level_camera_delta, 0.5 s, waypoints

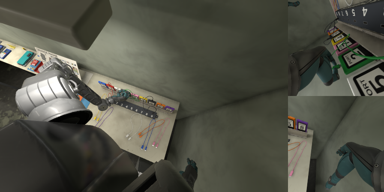R 231 715 -212, -1 100 -1, 80 1 60, 96, tips 15 -12 123, 21 106 124, 4 106 125, -13 107 122. L -148 796 319, 38 12 92, -92 1 38, 1, tips 15 -35 106, 18 -57 109, 6 -45 63, -10 -43 56. Base. Camera 972, 0 95 31, 100 0 0

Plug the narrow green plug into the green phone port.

R500500500 L499501500500500500499t504486492i504516489m500500500r500500500 B500500500
